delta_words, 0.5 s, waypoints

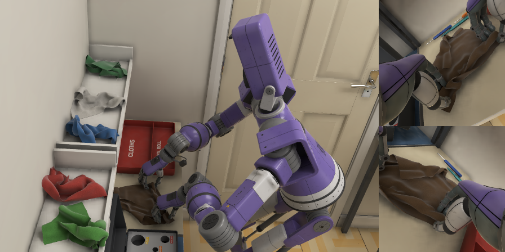R -35 1289 1325, 0 100 0, -95 0 -30, 23, tips 15 28 125, 21 66 126, 4 66 125, -12 65 122. L 26 1287 1162, -5 100 0, 100 5 2, 26, tips 15 -25 124, 21 -66 126, 4 -66 126, -12 -66 122. Base. Camera 1305, 6 59 80, 100 -9 0

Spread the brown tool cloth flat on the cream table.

R right 1 down 2 tipaway 0 close 18t500509499i500488499m500491500r500489500 L right 5 down 1 tipaway 0 close 18t500492500i500511500m500511500r500511500 B500500500
